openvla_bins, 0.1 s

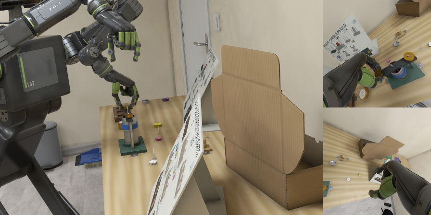R -110 -149 1292, 3 98 18, 92 4 -40, 39, tips 15 10 125, 15 83 125, 6 44 74, -10 41 66, -22 39 59. L -127 -7 1586, 9 96 25, -98 14 -16, 18, tips 17 -29 124, 24 -62 125, 6 -63 125, -9 -40 62, -21 -39 56. Base. Camera 525, -10 -96 -25

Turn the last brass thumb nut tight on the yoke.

128 128 128 128 128 128 104 128 128 128 128 128 128 128 128 128 128 128 128 128 128 128 128 127 128 133 168 139 10 128 128 128 128 128 128 128 128 128 127 128 127 128 128 128 128 128 128
